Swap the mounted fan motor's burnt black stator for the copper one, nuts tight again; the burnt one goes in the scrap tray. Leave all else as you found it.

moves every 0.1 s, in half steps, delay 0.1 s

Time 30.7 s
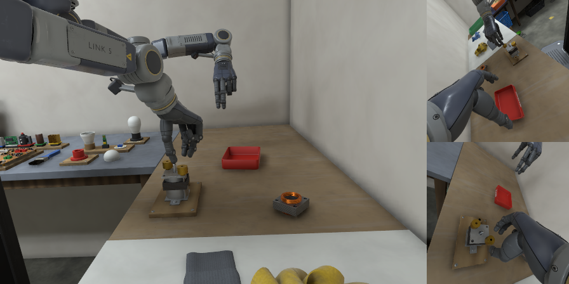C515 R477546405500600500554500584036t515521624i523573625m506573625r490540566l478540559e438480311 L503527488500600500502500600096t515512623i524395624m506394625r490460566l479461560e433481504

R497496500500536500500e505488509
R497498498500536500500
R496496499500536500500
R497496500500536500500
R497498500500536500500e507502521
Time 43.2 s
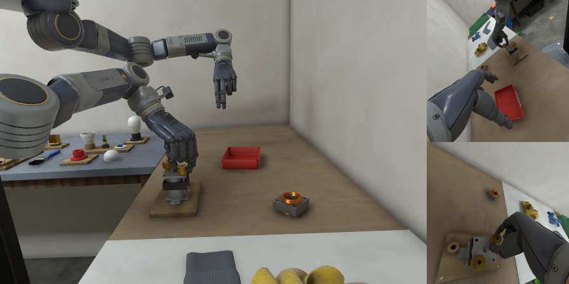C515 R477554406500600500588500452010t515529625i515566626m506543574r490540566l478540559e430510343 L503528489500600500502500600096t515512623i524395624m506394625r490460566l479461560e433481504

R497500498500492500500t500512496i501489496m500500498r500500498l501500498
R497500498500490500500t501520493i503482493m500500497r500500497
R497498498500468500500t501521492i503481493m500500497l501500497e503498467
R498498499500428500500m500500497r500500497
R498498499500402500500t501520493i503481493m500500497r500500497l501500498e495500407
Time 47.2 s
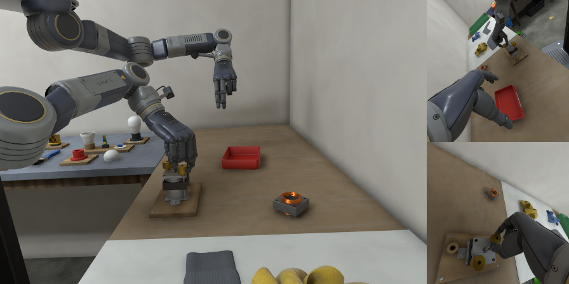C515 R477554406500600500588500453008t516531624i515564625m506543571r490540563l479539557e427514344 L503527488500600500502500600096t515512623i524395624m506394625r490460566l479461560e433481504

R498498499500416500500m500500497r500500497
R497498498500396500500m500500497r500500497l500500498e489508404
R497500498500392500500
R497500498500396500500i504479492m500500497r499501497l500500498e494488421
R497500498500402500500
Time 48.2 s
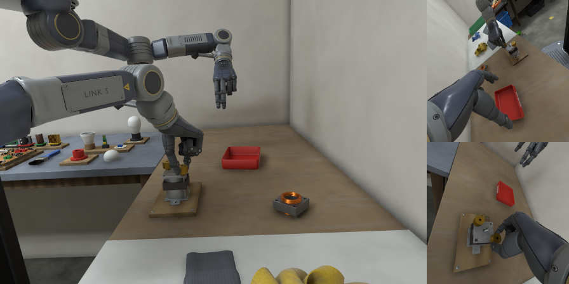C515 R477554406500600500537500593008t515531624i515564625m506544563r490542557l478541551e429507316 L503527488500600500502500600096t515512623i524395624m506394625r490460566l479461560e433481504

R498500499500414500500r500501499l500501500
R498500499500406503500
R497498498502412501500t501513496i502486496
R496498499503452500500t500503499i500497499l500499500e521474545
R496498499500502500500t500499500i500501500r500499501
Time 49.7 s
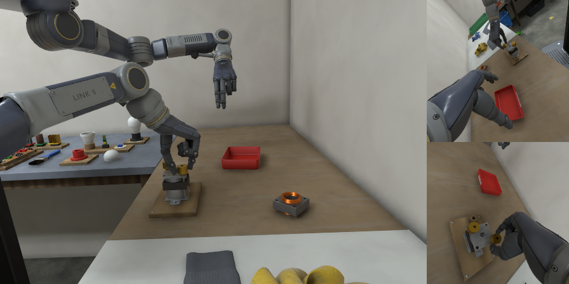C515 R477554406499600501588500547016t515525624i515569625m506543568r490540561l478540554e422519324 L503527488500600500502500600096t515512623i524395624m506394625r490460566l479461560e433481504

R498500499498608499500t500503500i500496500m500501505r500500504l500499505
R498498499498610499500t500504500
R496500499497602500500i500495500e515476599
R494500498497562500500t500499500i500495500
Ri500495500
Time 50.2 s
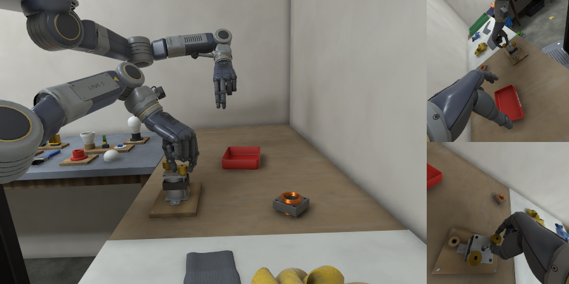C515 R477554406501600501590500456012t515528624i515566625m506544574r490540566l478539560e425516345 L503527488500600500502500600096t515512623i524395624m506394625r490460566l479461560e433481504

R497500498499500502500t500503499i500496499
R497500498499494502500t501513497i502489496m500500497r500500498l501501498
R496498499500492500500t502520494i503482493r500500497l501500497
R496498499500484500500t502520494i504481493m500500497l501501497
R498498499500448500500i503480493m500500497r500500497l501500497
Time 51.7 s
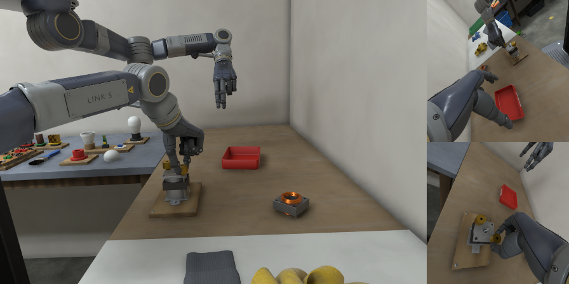C515 R477554406501600500527500596008t515530624i515563625m507544564r490541557l479541552e428510319 L503527488500600500502500600096t515512623i524395624m506394625r490460566l479461560e433481504

R497500498499404502500
R497500498502404501500t501514496i502485495r500501499
R497498498502440501500t501505499i501495499r501500500
R497498498500490500500t500499500i500501500e507488508
R495500496498544499500t500498500i500502500r500499500e485516458
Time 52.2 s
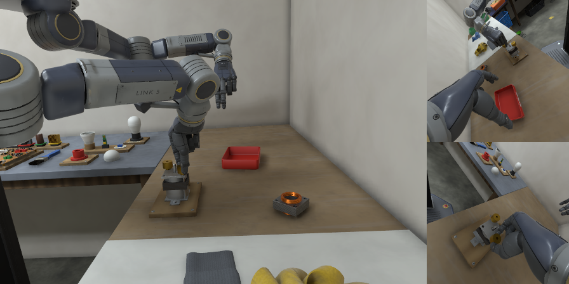C515 R477554406500600500459500591010t515529624i515564625m507545563r490542557l478541552e435502331 L503528489500600500502500600096t515512623i524395624m506394625r490460566l479461560e433481504

R497500495498584499500t500497500i500503500
R497500498500598500500i500503500e455552444
R496498502501598498500e446568475
R499498502501596498500
R500496500501596498500t500499500m500499501r500500501l500499501e464544507
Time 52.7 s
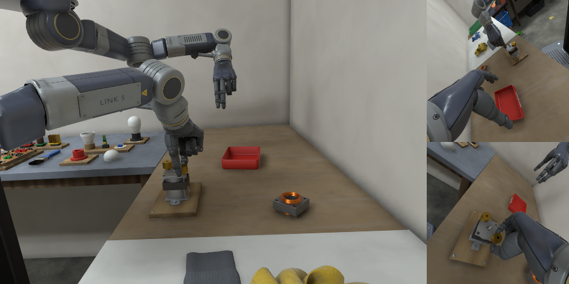C515 R477554406500600500536500593015t515526624i515568625m507545563r490541557l478541552e423516319 L503527488500600500502500600096t515512623i524395624m506394625r490460566l479461560e433481504

R497498500500596500500m500499505r500498503l500498504
R497500500500600500500t500498500m500498507r500499506l500499503
R498500499498604499500i500501500m500499507l501498504
R498498499498606499500m500500505r500500503l501498503
R498500499498610499500t500504500i500495500m500501505r500500504l501499505e518488583
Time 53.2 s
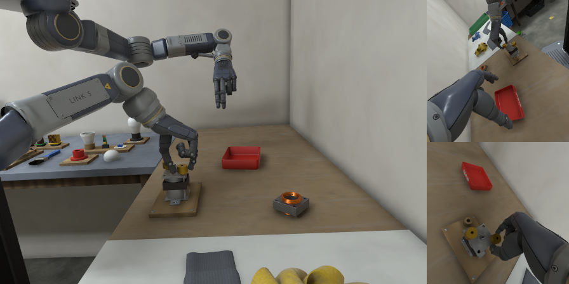C515 R477554406500600501597500525016t515525624i515569625m507543570r490540562l479539556e419523332 L503527488500600500502500600096t515512623i524395624m506394625r490460566l479461560e433481504

R497500498497610500500i500495500
R496498499497596500500i500495500l500501502
R494498501498554499500t500499500i500495500
R496498499500518500500t500501500i500497499
Rt501509498i502489497m500500498r500501499l500500498
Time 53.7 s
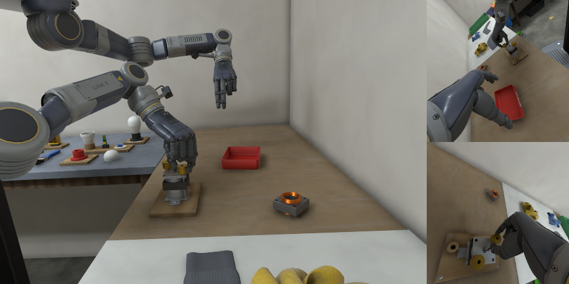C515 R477554406501600500588499452012t515527624i515565626m507544574r490540566l479539560e422519348 L503528489500600500502500600096t515512623i524395624m506394625r490460566l479461560e433481504

Rt501515496i502484494m500500497r500500497l501500497
R496500499497498500500i502485495
R497498500497494500500t501514496i503484495m500500497r500500497l501501497
R497498500500480500500t501516495i503483494m500500497r500500497
R498500499502442501500m500500497l500500498e495514445
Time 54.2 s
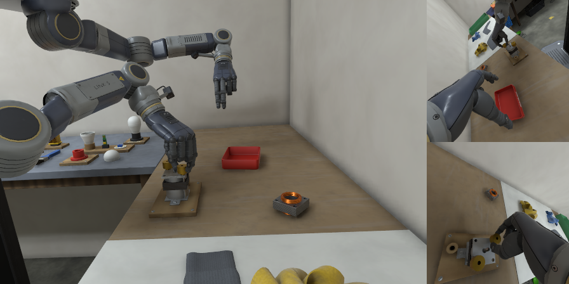C515 R477554406500600499589500454009t515530624i516563625m507544571r490540562l479539556e422519347 L503527488500600500502500600096t515512623i524395624m506394625r490460566l479461560e433481504

R498500499502406501500m500500497r500500497l500500498
R497498498500392500500m500500497l500500498e484514411
R496500499500392500500t502517495i503481494m500500497r500501497l500501498
R496500499500394500500t501519494i503479493m500500497l500501498
R496500499502396501500m500500497e509480443
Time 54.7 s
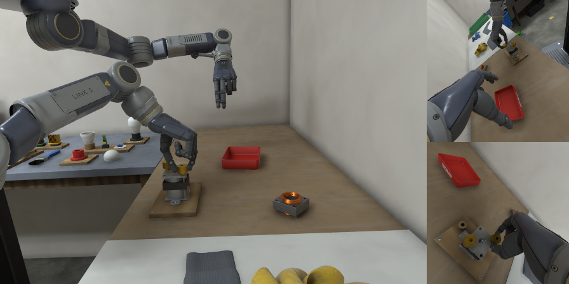C515 R477554406500600499591500541008t515530624i515563625m507544566r490540558l479540553e419522325 L503527488500600500502500600096t515512623i524395624m506394625r490460566l479461560e433481504

R497500498502400501500i504479492r499501499l500501499
R497500498502404501500m500501498r499501499l500501499
R497500498500406500500
R497500498499404502500
R498500496499400502500t503519494r500501499
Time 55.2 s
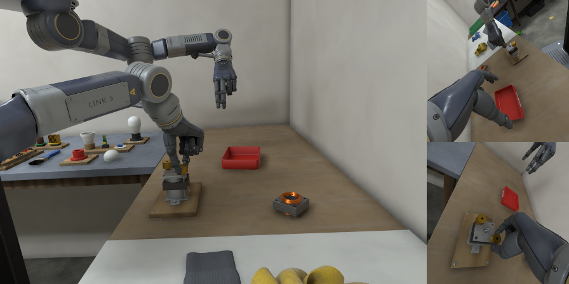C515 R477554406501600499521500598009t514530624i516563625m507545563r490542557l478542551e427512322 L503527488500600500502500600096t515512623i524395624m506394625r490460566l479461560e433481504

R498500496499396502500
R497500498502418501500t502510498i501489497
R497498498t499500500i500499500r500499500
R497500498499518502500t499499500i500502500
R497502495497568500500t499498500i500503500e474534446
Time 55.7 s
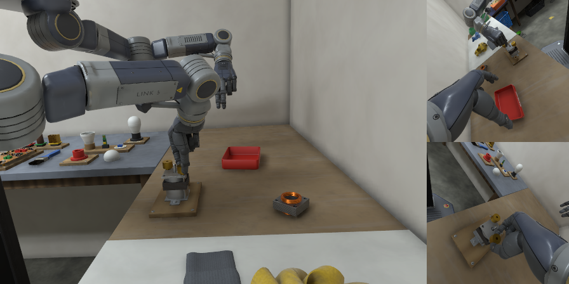C515 R477554406500600500460500592011t515529624i516564626m507545563r490542556l478542551e433505331 L503528488500600500502500600096t515512623i524395624m506394625r490460566l479461560e433481504

R495500496498594499500t499497500i500503500e453554440
R494498501501600498500e438574471
R499496502503600500500
R499498502500600500500i500501500m500500501r500500501l500500501e453550504
R497498500500600500500t501499500m500499505r500498503l500499501
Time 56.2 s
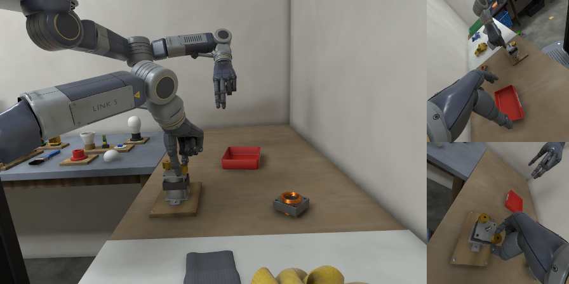C515 R477554406500600500546500589015t514526624i516568626m507545563r490541556l478542551e419521323 L503527488500600500502500600096t515512623i524395624m506394625r490460566l479461560e433481504

R497498500500602500500i499501500m500499506r500499506l501498505
R498500499498604499500m499500506l500499503
R498500499498606499500t500499500m499500506r500500503l500499503
R497500498497608500500t500503500i500496499m499499506r500500505l500499505e517488575
R498500499497610500500t500504500i500494499
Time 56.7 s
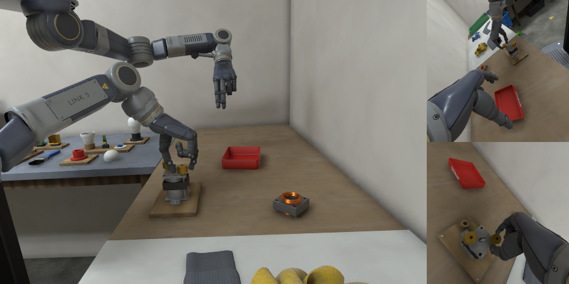C515 R477554406500600501599500511016t515525624i515569626m506544571r490540562l478540555e417525337 L503527488500600500502500600096t515512623i524395624m506394625r490460566l479461560e433481504

R498500499498604499500i500495500
R496498499498566499500t500499500i500497500
Rt501503499
R497500498499500502500t501511497i501490497m500501498r500501498l501501498
R495500496499494502500t502518495i503483494m500500497r500500497
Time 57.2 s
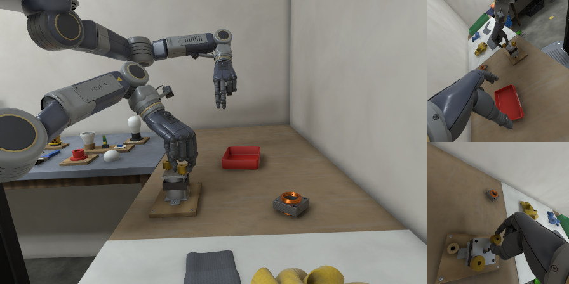C515 R477554406501600500588500453011t515528624i516565625m506543574r490540566l478539560e419521349 L503528488500600500502500600096t515512623i524395624m506394625r490460566l479461560e433481504

R496498499500492500500t502520494i503481493l501501497
R496498499500486500500t501520494i503481493m500500497r500500497
R497500500500452500500m500500497r500500497l500500498e498510458
R498500499499414502500m500500497r500500497l500500498
R497500498500396500500m500500497r500500497l500500498
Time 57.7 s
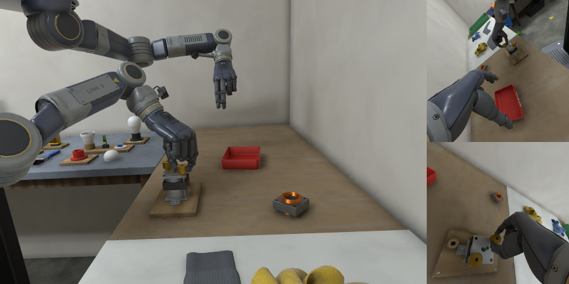C515 R477554406500600500598500479008t515530624i516563625m506543569r490540562l479540556e418524340 L503528488500600500502500600096t515512623i524395624m506394625r490460566l479461560e433481504

R497500498500394500500
R496500499500396500500m500500497r500501497l500501498e497496436
R496500499502398501500
R497500498502400501500m500500497r500501498l500501498
R497500498502400501500
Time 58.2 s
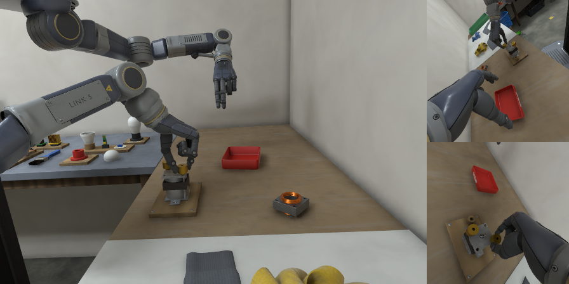C515 R477554406500600499571500571008t515530624i516563625m506543565r490541558l478541553e418523324 L503527488500600500502500600096t515512623i524395624m506394625r490460566l479461560e433481504

R497500498502400501500m500501498r500501498l500501498
R497500498500400503500
R497500498499398502500
R498500499500394500500m500501499r499502499
R498498499502418501500t501510497i501490497r500501500
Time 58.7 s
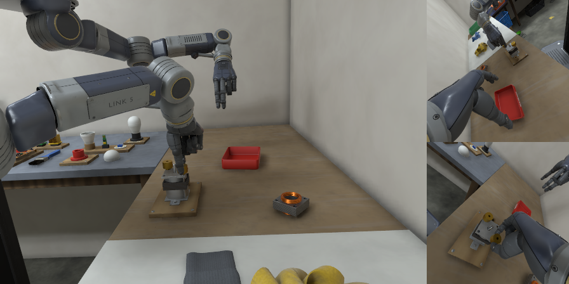C515 R477554406501600499483501598008t515530624i516563625m506544563r490542556l478542551e431509331 L503527488500600500502500600096t515512623i524395624m506394625r490460566l479461560e433481504

Rt501500500i500499500m500499500r500499500
R497500498500520500500t500498500i500502500m500499501r500499501
R497500498498572499500t500498500i500503500
R495500496500598500500t499498500i500503500
R496498499503602500500t500498500e445560463
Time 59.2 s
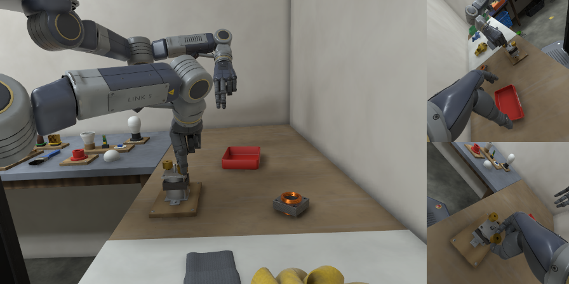C515 R477554406500600499492501600012t515528624i516566625m506544563r490542556l478542551e426514326 L503527488500600500502500600096t515512623i524395624m506394625r490460566l479461560e433481504

R497498500501600498500
R499496502500600500500l500500501
R499498502500600500500t500499500m500500502r500499502
R497500500500602500500t500499500m500499504r500500503l501498502
R498500499498604499500t500498500i499501500m500500506r500499504l500499502
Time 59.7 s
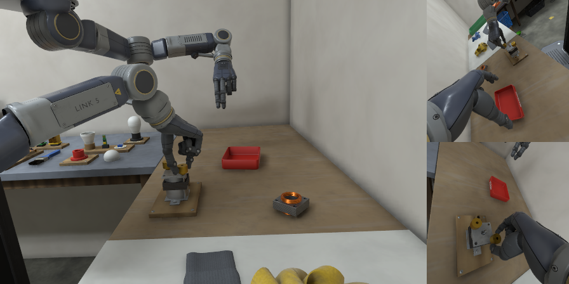C515 R477554406500600500577500564015t515526624i516568625m506544564r490541558l478542552e415526327 L503527488500600500502500600096t515512623i524395624m506394625r490460566l479461560e433481504

R498498499498606499500m500500506l501498505
R498498499498608499500t500503500i499497500m500500507r500499507l501498507
R498500499497610500500i500496500
R497500498497604500500i500495500
R496498499498564499500t500503500i500495500
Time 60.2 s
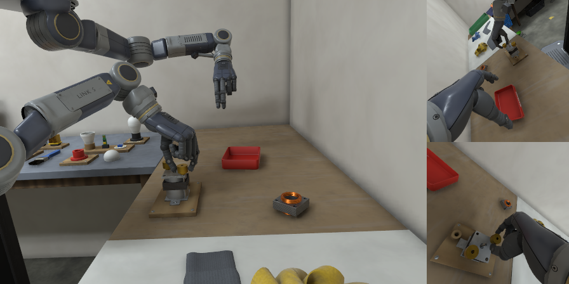C515 R477554406500600501595500469012t515528624i515566625m506543573r490540566l479539559e418523348 L503527488500600500502500600096t515512623i524395624m506394625r490460566l479461560e433481504

R496496499498522499500i500495500
Ri500496499
Rt501510497i502488496m500500498r500500498l500501498
Rt502518494i503482493m500500497r500500497l500500497
Rt502520493i503481492m500500497l501500497
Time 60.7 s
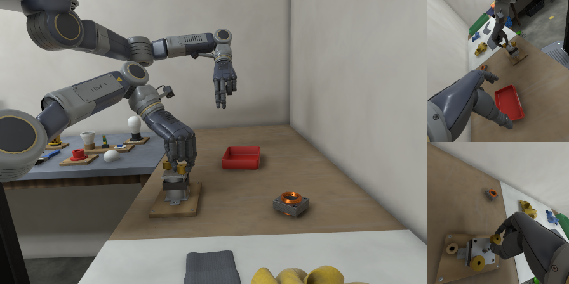C515 R477554406501600500587499451009t515529624i515563625m506543573r490540565l479539559e418522351 L503527488500600500502500600096t515512623i524395624m506394625r490460566l479461560e433481504

R497500500t502521494i503480493m500500497r500500497l501500497
R496500499m500500497r500500497
Rm500500497l500500497
Ri504479492m500500497r500500497l500500498
R497500500
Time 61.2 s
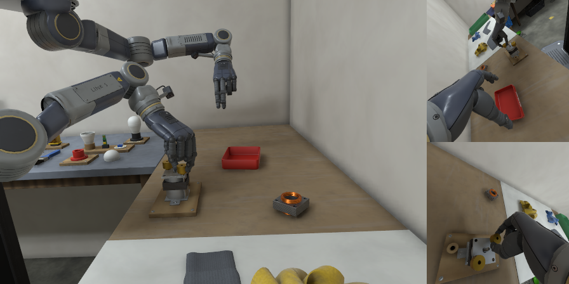C515 R477554406501600500587499451008t515531624i515563625m506544568r490540561l479539555e418522351 L503527488500600500502500600096t515512623i524395624m506394625r490460566l479461560e433481504

Rt501519493m500500497r500501497l500501498
R497498500502498501500
R497498500502494501500m500500497l500501498
R497500500500470500500t502518494m500501498r499501498l500501499
R497500500500428500500e492518437
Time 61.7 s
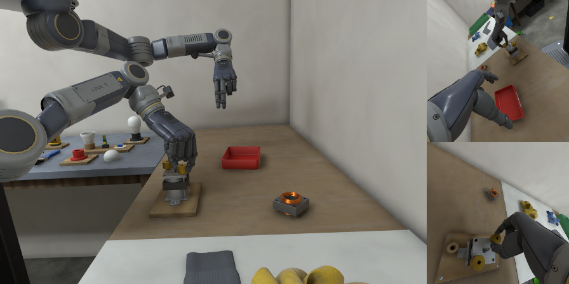C515 R477554406500600500590500456008t515531624i516564625m506544564r490541558l479540552e418523348 L503527488500600500502500600096t515512623i524395624m506394625r490460566l479461560e433481504

R496500499500400500500
R494500501500390500500t498519494m500501499r500502499l500501499
R495500496500390500500
R495500496502392501500t494516494i503478492e502494437
R499498492500396500500
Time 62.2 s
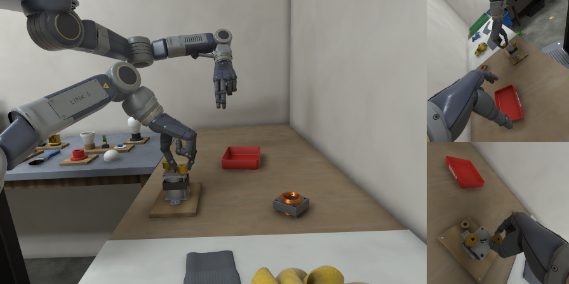C515 R476554407500600500588500547004t521535623i517562625m506545563r490543556l478542551e415526329 L503528489500600500502500600096t515512623i524395624m506394625r490460566l479461560e433481504

R503498487501400498500t497514495
R507498485501400498500
R511498483500400500500t497510497
R511498486500398500500i502487495
R513498487500394500500i502486494
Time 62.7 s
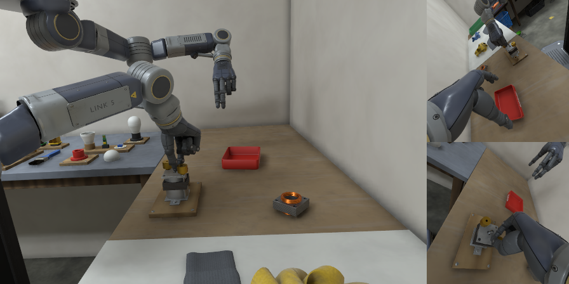C515 R475554407500600499511501599000t524545620i517555623m506545563r490543556l478542551e425515327 L503527488500600500502500600096t515512623i524395624m506394625r490460566l479461560e433481504

R512496489501404498500i502485494
R513496490503446500500t492496501i500493497m500499503r500499502l500499501
R512496492500498500500t490483505i498506501m500497505r500498506l501497504
R512498492498554499500t489475506i497514502m500500507r500496507l500499506
R512500492498592499500t488473507i498515502m500500505r500498507l501499507e458550441
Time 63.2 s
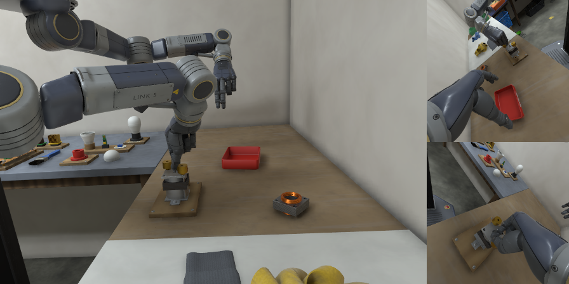C515 R475554407500600500466500594000t526548618i517557624m506543566r490541559l478540553e430511331 L503527488500600500502500600096t515512623i524395624m506394625r490460566l479461560e433481503

R512502489498604499500t486470506m500500503e451550446
R510504488498604499500t484469505i500504500m500500502r500501503l501499503
R508502493501602498500t483474502m500500502
R497498500501600498500t497497500i500499500m500500502
R494496501501602498500t504508500m500500502
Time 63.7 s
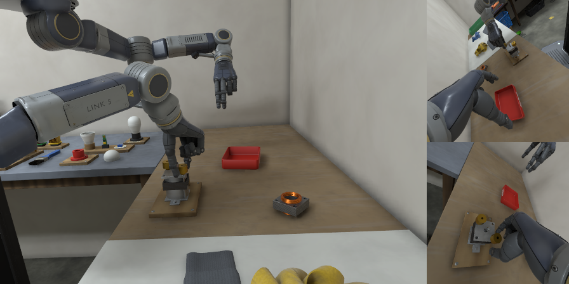C515 R477554406499600500557501582029t509513625i515570625m507544571r490540566l479539559e417523324 L504528488500600500502500600096t515512623i524395624m506394625r490460566l479461560e433481504

R496498502500604497500t506511500m500500502
R498498499498606499500t504507500m500500502
R500498497500608500500i500498500
R500498497498610499500t501506500i500494500e523480580
R500498497498612499500t500506500
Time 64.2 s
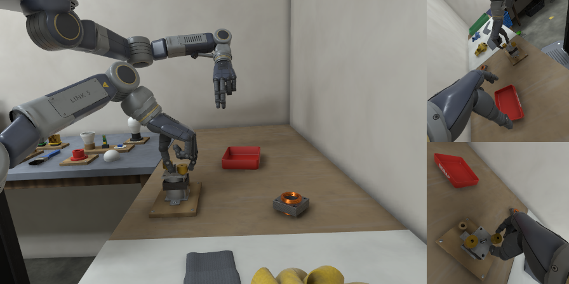C515 R477554406499600501600501497017t515523625i515569626m507543574r490540566l479539559e417524341 L503527488500600500502500600096t515512623i524395624m506394625r490460566l479461560e433481504

R498496499498582499500t500506500i500496500
R496498499498534499500t500506499i500500499
R497498498498504499500t500505499i500500499
R495498496498496499500t500501499i500496499
R498498496500492500500t500508498i501487498m500500499r500500499l500500499
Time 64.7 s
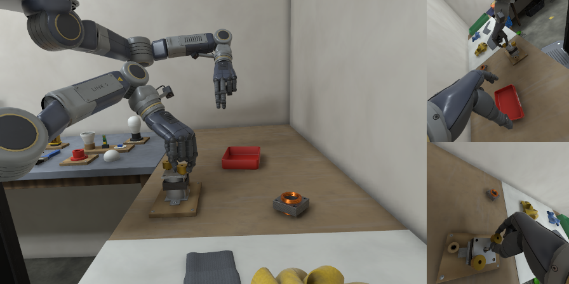C515 R477554406500600500589500453010t515530625i515567625m507544574r490540566l479539559e419522349 L503527488500600500502500600096t515512623i524395624m506394625r490460566l479461560e433481504

R498498499500490500500t501516495i503480494m500500497r500500497l500500497
R497500500500464500500t502522493i504477492
R496500499500424500500t502522492m500500497r500500497e488518434
R496498499500400500500m500500497r500500497l501501497
R497500500502392501500t497521492m500500497
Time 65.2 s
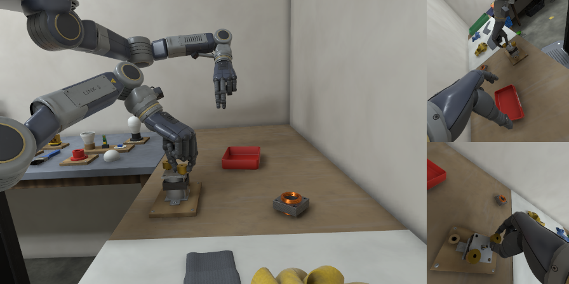C515 R477554406500600500600500493007t520531624i515564626m507544571r490540562l479539556e416525337 L503527488500600500502500600096t515512623i524395624m506394625r490460566l479461560e433481504

R497500498500394500500t495520493m500500497r500500497
R497498498500396500500t492519494i504477492m500500497r500501497l500500498e507488444
R501498493500398500500
R506496487500400500500t497516494m500500497r500501497l500501498
R508496483500400500500
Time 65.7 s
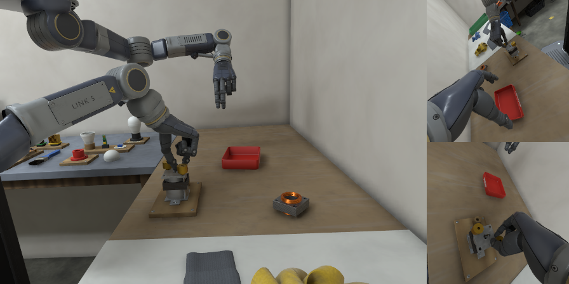C515 R475554408500600499559501580000t520542622i517554623m507544566r490541558l479540553e419522324 L503527489500600500502500600096t515512623i524395624m506394625r490460566l479461560e433481504

R512496484500400500500t497509496i502487494m500500497r499501498
R512498484500400500500
R511498486500398500500t494504499m500501498r500501499l500501499
R510494488500412500500
R510490488502452501500
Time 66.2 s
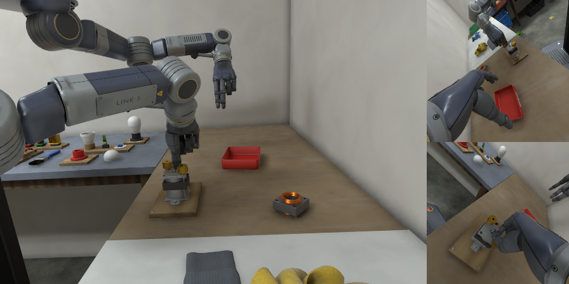C515 R475554407500600500468500595000t525553617i516556624m507544563r490542556l478541551e432507334 L503527489500600500502500600096t515512623i524395624m506394625r490460566l479461560e433481504

R509488489i503483493r500501500
R509488489t492501500
R509490489498502499500
R509492489
Rt493503499i503483493
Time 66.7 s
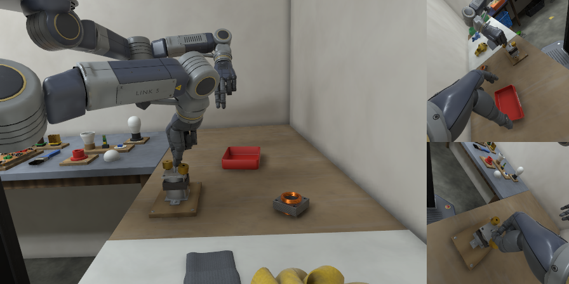C515 R476552407500600501456499590000t525552618i516555624m507545562r490543556l478542551e433505335 L503527488500600500502500600096t515512623i524395624m506394625r490460566l479461560e433481504

Rt490486506i499505501m499499506r500498504l500498504
Rt490489506m499499512r500497510l501497509
R498500499500500500500t490490506
R498500499t491491505
Rt493493502i501496499
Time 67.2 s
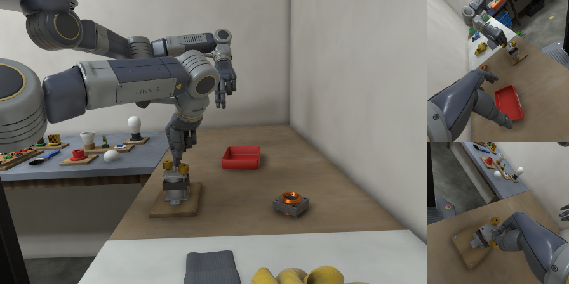C515 R476552407500600501455499590000t522551621i515561625m506544573r490540565l479539559e433506335 L503527488500600500502500600096t515512623i524395624m506394625r490460566l479461560e433481504

Rt494501498i502487496m500500498r500501498l500501498
Rt495508495i503480492m500500497r500500497l500500497
Rt495505497i503484494r500500498l500500498
Rt493492502i501496498m500499500l501500500
Rt492476504i499510501m500500502r500500502l500500502
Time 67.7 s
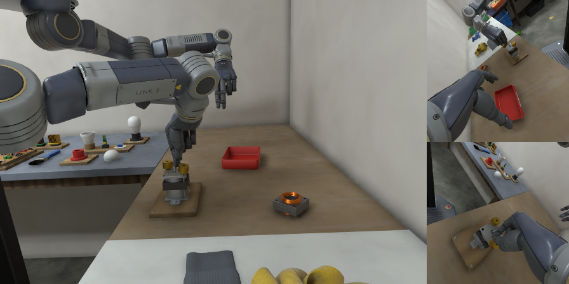C515 R476552407500600501455499590000t523552620i516557624m506544572r490540563l479539557e433506335 L503527488500600500502500600096t515512623i524395624m506394625r490460566l479461560e433481504

Rt492471504i498514501
Rt491468504m500500502
Rt490467504i499509501r500500501
Rt487465505i500509502
Rt487474501i500507501
